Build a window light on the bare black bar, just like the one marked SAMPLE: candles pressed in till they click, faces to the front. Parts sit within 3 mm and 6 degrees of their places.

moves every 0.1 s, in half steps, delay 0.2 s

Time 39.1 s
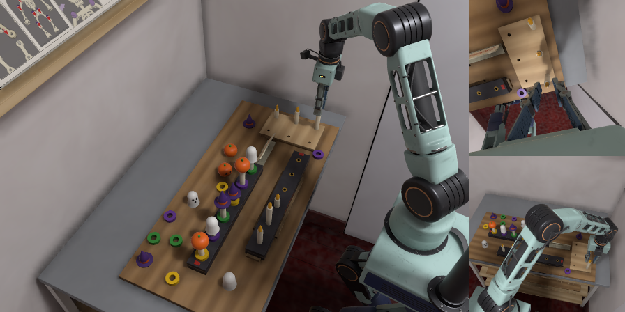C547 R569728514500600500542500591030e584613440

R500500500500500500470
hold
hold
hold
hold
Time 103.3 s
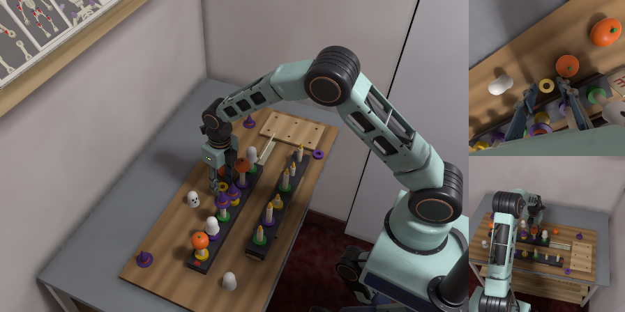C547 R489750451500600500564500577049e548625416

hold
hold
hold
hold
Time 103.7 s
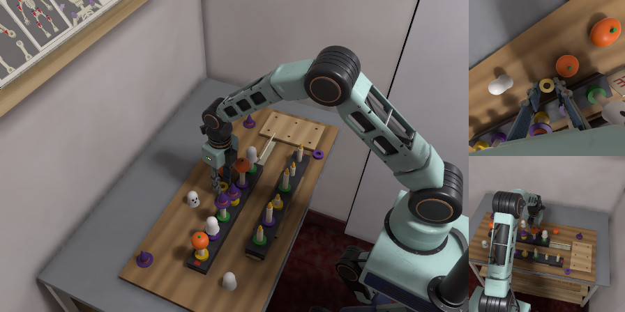C547 R489750451500600500564500577033e548625416

R500500500500500500493
R500500500500500500504
hold
hold
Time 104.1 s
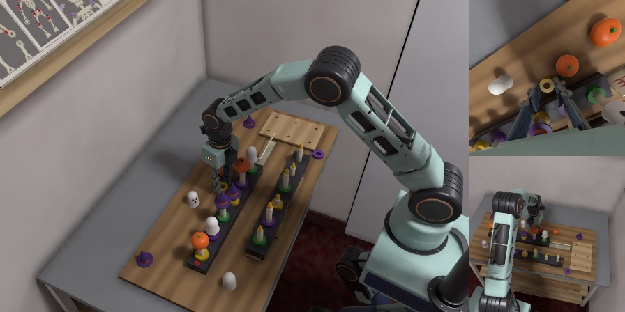C547 R489750451500600500564500577032e548625416

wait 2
R500484500
R500464500
R502436499
R500414500
R502400499
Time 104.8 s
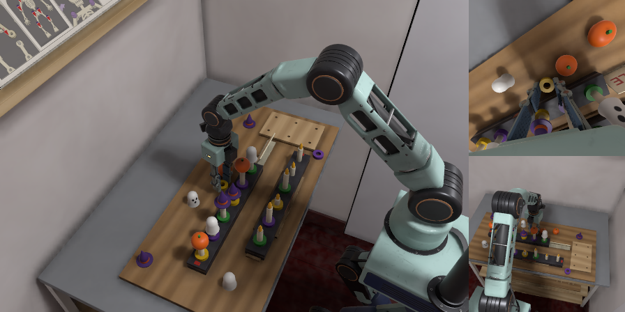C547 R489746451500600500564500577032e549623416

R506398501
R518400507
R534406514499504498500
R558422523500520500500
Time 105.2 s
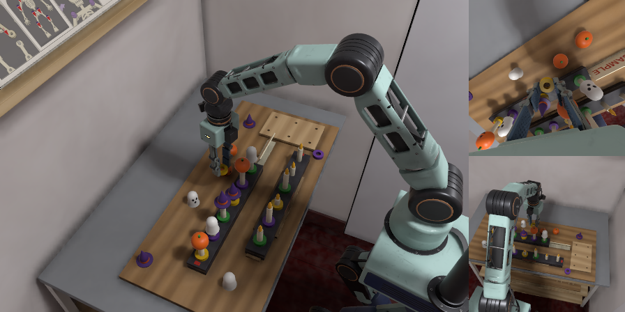C547 R489723451500600500564500577032e560613411

R578446529500538500500
R588472533499548498500
R595490538499552498500
R599500540499554498500
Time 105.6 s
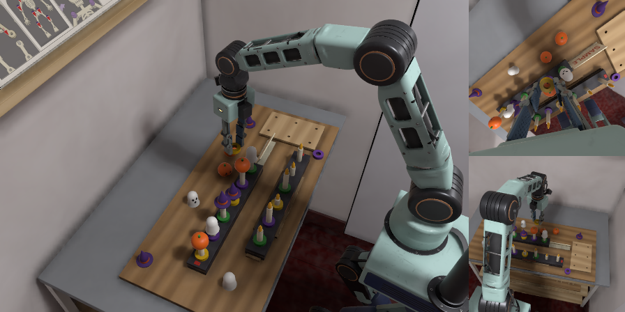C547 R503708456499600501577500563032e572605409

R598502539499554498500
R600504539499554498500
R598504539499554498500
R598506539500554497500
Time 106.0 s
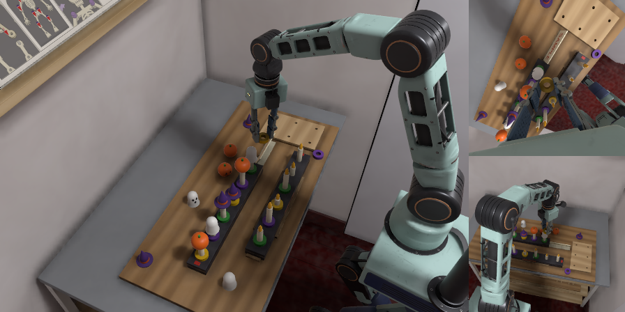C547 R524708465499600500596501527032e582600408

R594512537500550497500
R576534530502538499500
R550556519500522500500
R523556510
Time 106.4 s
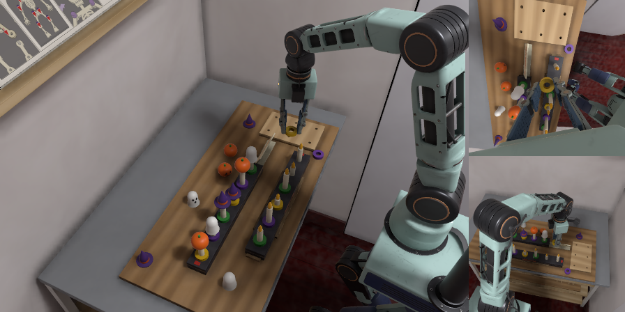C547 R545710473500600500599500489032e588599408

R507540502502502499500
R500520500
R499508498
hold
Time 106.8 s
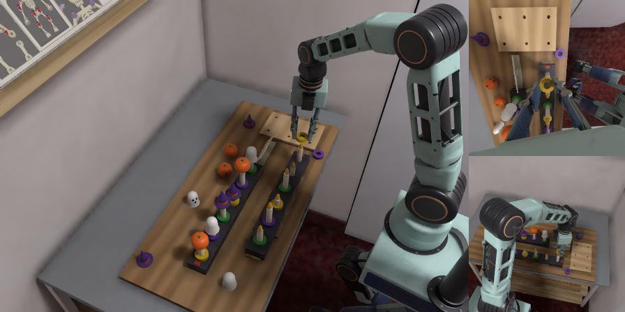C547 R550720474500600500599500483032e585600411

hold
hold
R502512499
R503526498
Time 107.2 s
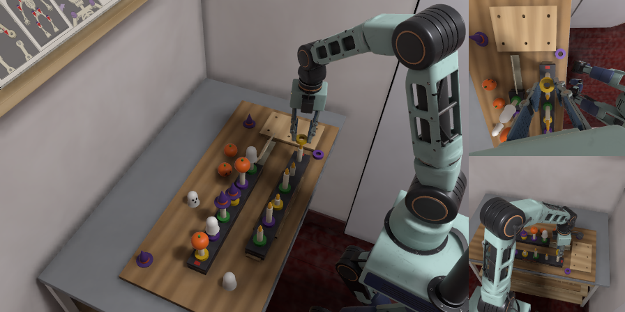C547 R550721474500600500599500483032e585600411

R502536499
R502538499
R502544499
R500550500
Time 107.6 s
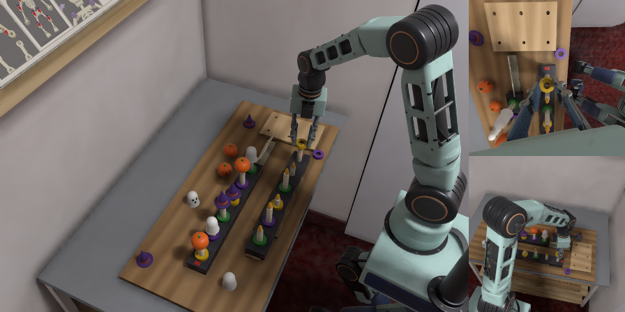C547 R550728474500600500599500483032e582602413

R501556502
R501556502
R500542500
R500528500500500500512
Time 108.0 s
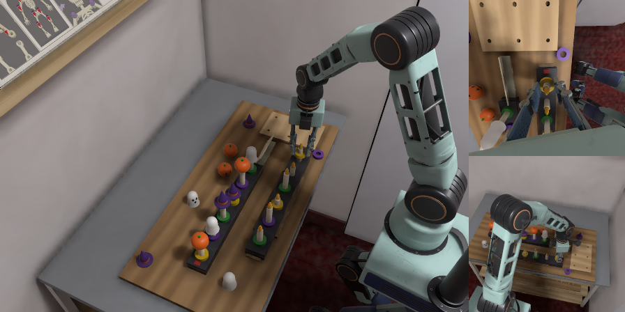C547 R550738474500600500599500483032e578605417

R500512500
hold
hold
hold
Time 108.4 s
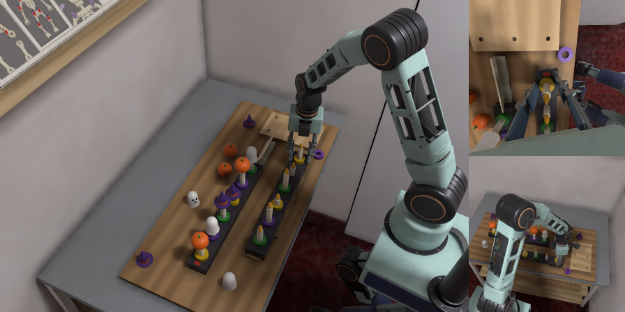C547 R550743474500600500599500483045e574607421

hold
R500484500
R500464500
R500436500
R504416502
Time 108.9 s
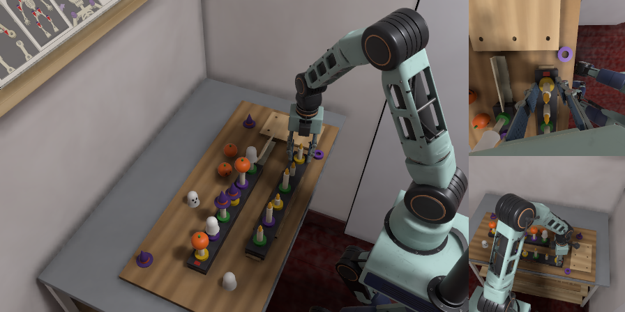C547 R550741474500600500599500483045e576606419

R519416511500494500500
R535428523500488500505
R552460535499478498500
R560494539499470498500
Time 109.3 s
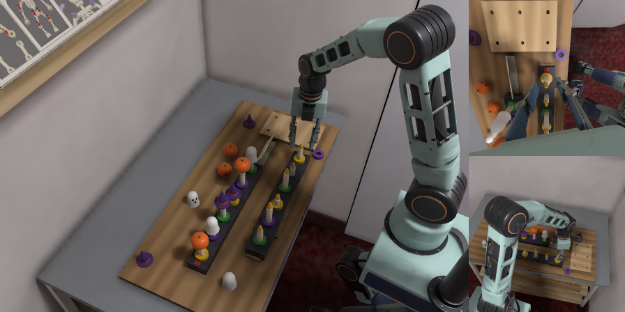C547 R553724476500600501599501486045e586600412

R558528539500470500500
R548554533500478500500
R529578518500488497500
R510588507
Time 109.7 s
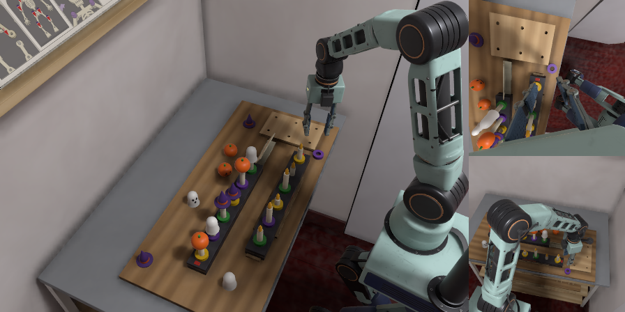C547 R565725484499600500600501506050e587602418

R503572500
R501544502
R500522500
hold
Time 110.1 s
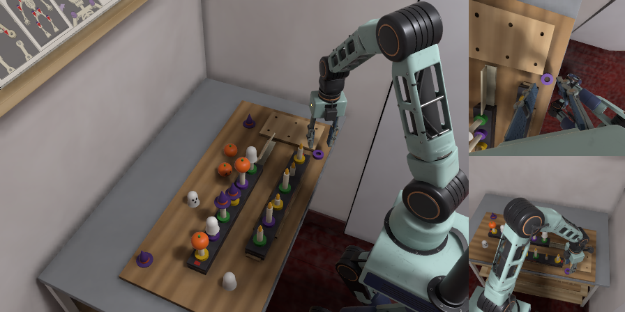C547 R567740485501600499600499509050e582606426

hold
hold
hold
R500502500497476500500
R499502498494450499500
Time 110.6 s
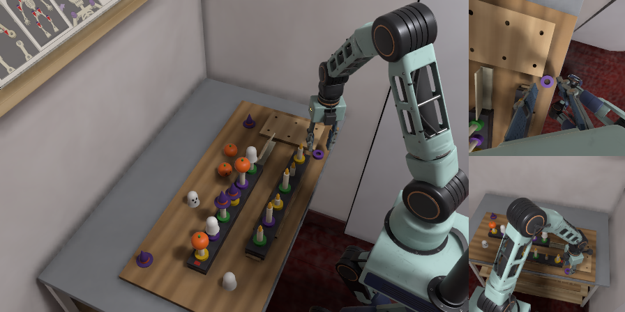C547 R567743485500600500600500509050e581607427

R500504500492440499500
R500504500492436496500
R499504498494436495500
R497504500494434495500
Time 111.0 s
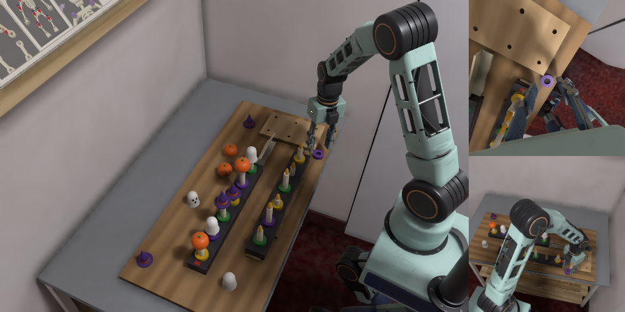C547 R567743485502600496592500538050e582608430

R500506500492436493500
R501506502495440494500
R500510500496452495500
R499516498499470496500
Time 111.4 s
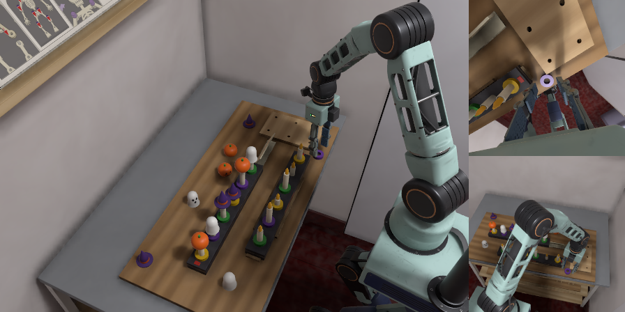C547 R567744485508599493564500577050e582610433

R497522500500486497500
R500524500500496500478
R500516500
hold
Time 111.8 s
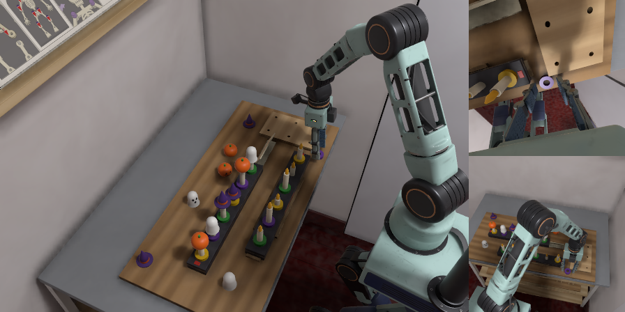C547 R567748485513599494542500591049e580612436

hold
hold
hold
R501500502500500500493
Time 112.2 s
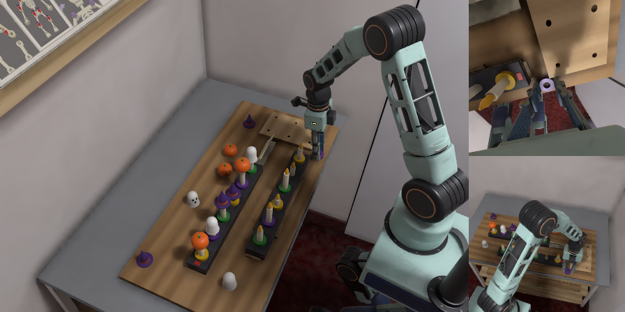C547 R567749485513599494542500591032e580613436

R501500502500500500504
hold
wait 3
R499484498
R499462498
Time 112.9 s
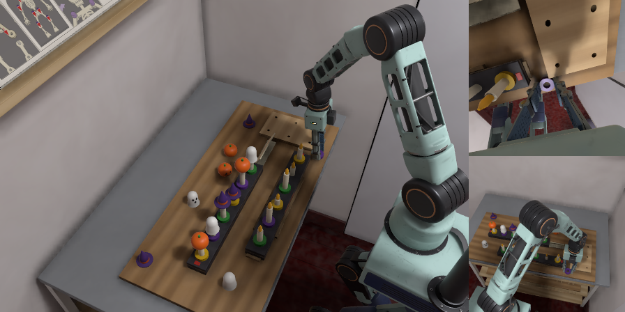C547 R567749485513599494542500591032e580613436

R495432494
R489412486
R475406471
R461412459
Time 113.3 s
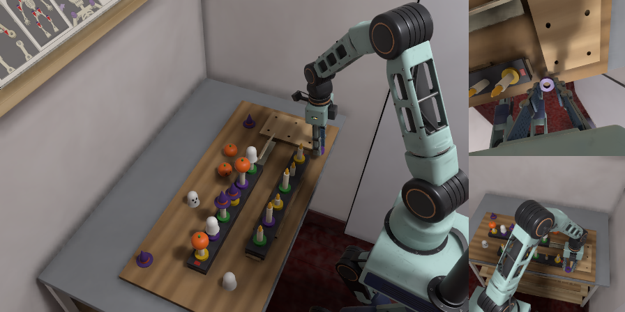C547 R566739484512599495542500591032e584607428

R447426445
R439442433
R432458428
R432476428
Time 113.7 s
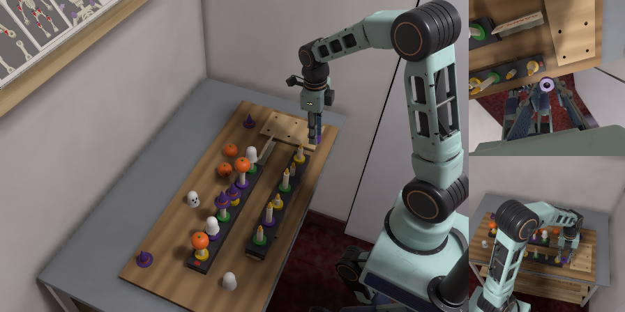C547 R557721474513599495542499591032e588601416

R445508441
R464538460
R480548480
R492540493
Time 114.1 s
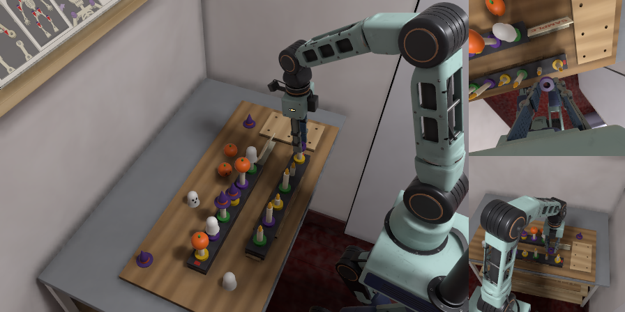C547 R544719461513599495542499591032e585600412

R500522500
hold
R500500500
hold
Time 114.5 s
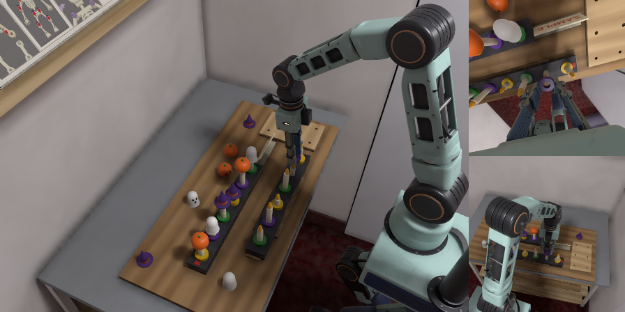C547 R543726459513599494542500591032e583602414

hold
R500514500
R498528501
R498538501
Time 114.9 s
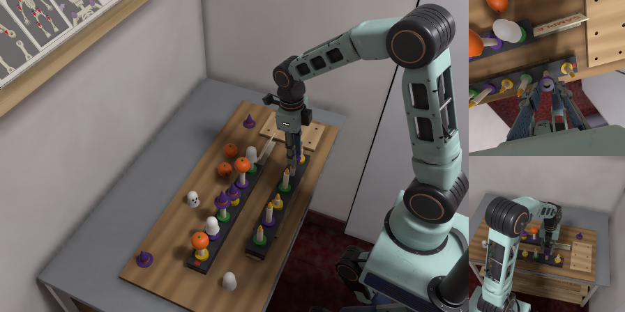C547 R543727459513599494542500591032e582602415

R500540500
R500546500
R500550500
R500542500
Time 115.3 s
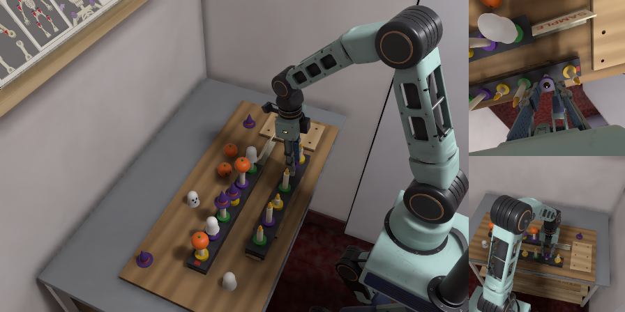C547 R542736459513599494542500591032e578605418

R500528500500500500512
R500514500
hold
hold
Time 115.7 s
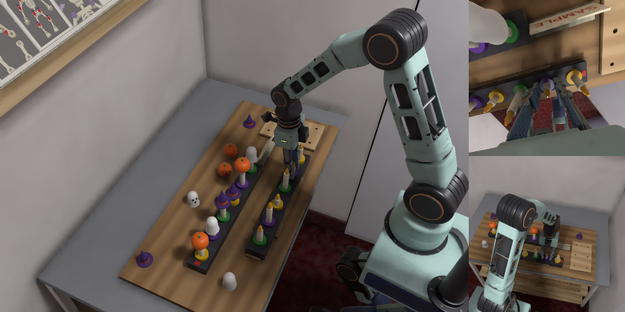C547 R543742459513599494542500591035e575607421

hold
hold
R500484500
R500464500
R499434498
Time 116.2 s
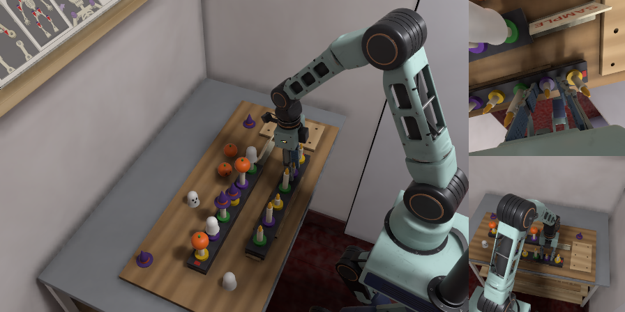C547 R542742459513599494542500591045e575607421

R498414497
R492404483
R484406469500498500500
R470426445500492500500
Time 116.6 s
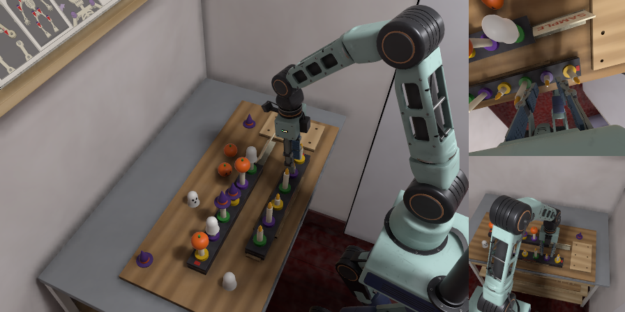C547 R542730459513599494542500591045e581603416

R460450425500486503500
R452478411500482503500
R451498409500480503500
R448512406500480503500
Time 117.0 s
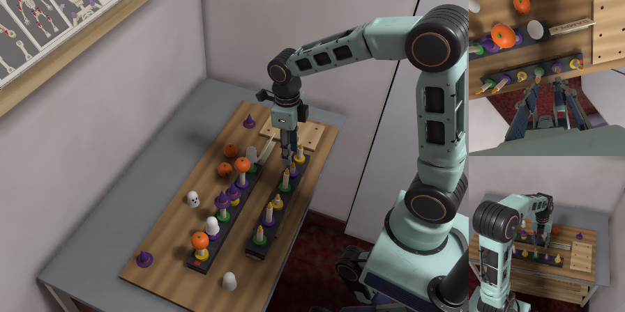C547 R535713446511599496535499594045e589598404

R451514407501480504500
R451514407499480506500
R449516408499480506500
R451516409499480506500
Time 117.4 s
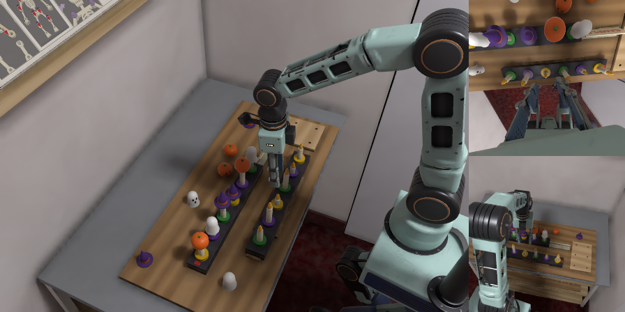C547 R524715425509600499520499598044e587598400

R449516408499480506500
R449514408499480506500
R448516406499480506500
R452516408498480504500
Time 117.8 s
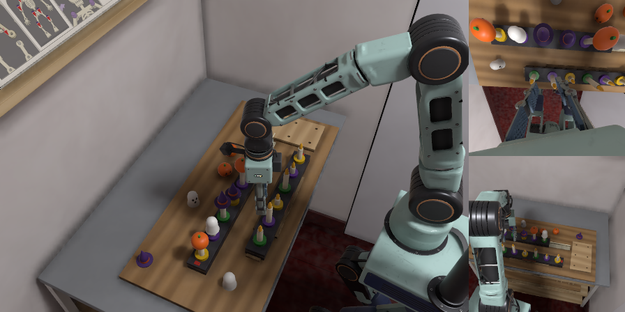C547 R513718405506600500505499600045e581599398

R449514408498480504500
R448516406498480507500
R452524411498480507500
R465544431498484504500
